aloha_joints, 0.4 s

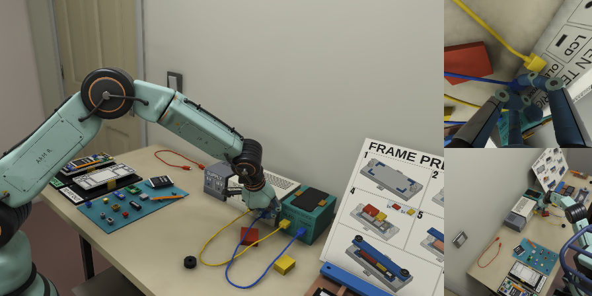R joints 34 30 85 36 38 -63, 567 -301 50, 48 3 -88, 87 8 48, 22, tips 0 28 101, 15 -1 140, -14 -2 140. Torso joints 246. Base. Camera -98 -731 565, 68 64 -37, 70 -71 6
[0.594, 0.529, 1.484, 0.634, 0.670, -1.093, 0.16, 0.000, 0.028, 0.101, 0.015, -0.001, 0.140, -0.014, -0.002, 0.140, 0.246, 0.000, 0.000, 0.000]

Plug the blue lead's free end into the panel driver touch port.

[0.582, 0.552, 1.448, 0.620, 0.673, -1.068, 0.05, 0.000, 0.028, 0.101, 0.002, 0.002, 0.137, -0.001, 0.003, 0.136, 0.246, 0.000, 0.000, 0.000]
